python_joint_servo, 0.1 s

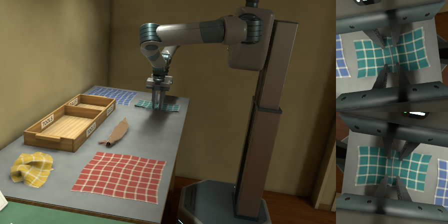R joints 72 36 -108 113 65 -61 -6, 483 -114 16, 0 18 -98, 100 -1 0, 28. L joints 83 12 -121 104 71 -51 9, 483 -33 16, 0 -17 -99, -100 1 0, 28. Torso joints 802. Base. Camera 253 1677 604, 9 -94 -34, -99 -13 10
right.servo_j([1.258, 0.630, -1.878, 1.972, 1.138, -1.062, -0.113])
right.gripper.move(0.028)
left.servo_j([1.444, 0.208, -2.118, 1.810, 1.247, -0.888, 0.153])
left.gripper.move(0.028)
torso.move(0.802)
base.move(0.000, 0.000, 0.000)

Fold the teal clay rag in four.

right.servo_j([1.253, 0.630, -1.880, 1.974, 1.132, -1.060, -0.110])
right.gripper.move(0.024)
left.servo_j([1.439, 0.208, -2.120, 1.811, 1.241, -0.888, 0.158])
left.gripper.move(0.024)
